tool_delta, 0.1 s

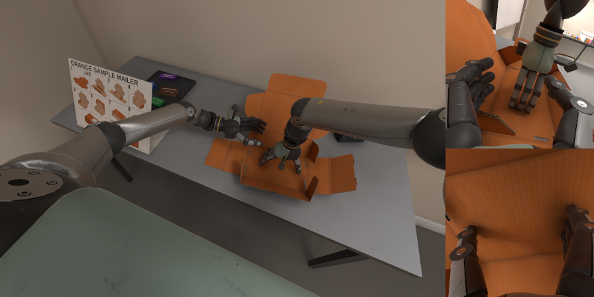R 235 674 399, 0 100 1, -92 -1 39, 126, tips 0 -76 145, 23 74 146, 0 74 147, -23 74 147. L 142 567 468, 96 11 -25, -23 -20 -95, 75, tips 0 47 145, 23 -46 147, 0 -46 147, -23 -48 146. Base. Head 24 54. Camera 691, 0 81 58, 100 0 0

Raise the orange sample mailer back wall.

R504499515501501501491t500511504i500498500m500495501r500493502 L487525498496504497501t500500500i500500500m500499500r500508501 B500500500 E499500
